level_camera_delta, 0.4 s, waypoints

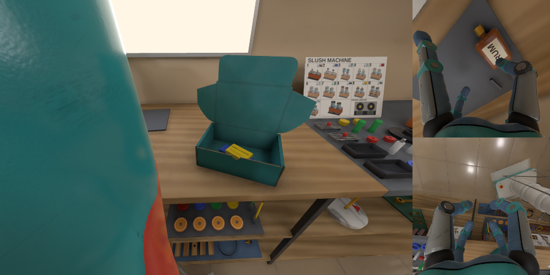R 374 151 -162, 0 100 0, -82 0 57, 46, tips 0 -29 123, 29 0 123, 0 30 123, -30 0 123. L -435 270 585, -2 100 4, -98 -1 -18, 69, tips 0 42 123, 94 0 111, 0 -41 123, -96 0 109. Base. Head 60 35. Camera 1136, 0 58 81, 100 0 0

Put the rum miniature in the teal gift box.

R500500500500500500501t500499500i501500500m500500500r500500500 L453489487496511497501t500500500i502500498m500500500r500500500 B500500500 E500500
